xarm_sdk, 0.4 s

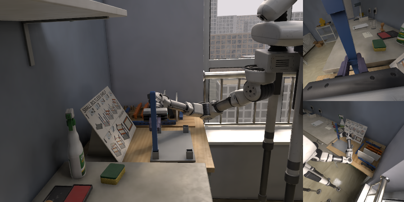R 718 181 156, -4 96 -28, 100 4 0, 22. Base. Camera 599 1184 579, 12 -95 -28, -99 -11 -5
arm.set_servo_cartesian([717.8, 181.2, 156.2, 179.9, -73.9, 92.2])
arm.set_gripper_position(168)
base.move(0.0, 0.0, 0.0)

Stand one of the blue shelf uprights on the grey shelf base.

arm.set_servo_cartesian([717.7, 181.4, 134.5, 180.0, -74.0, 92.1])
arm.set_gripper_position(83)
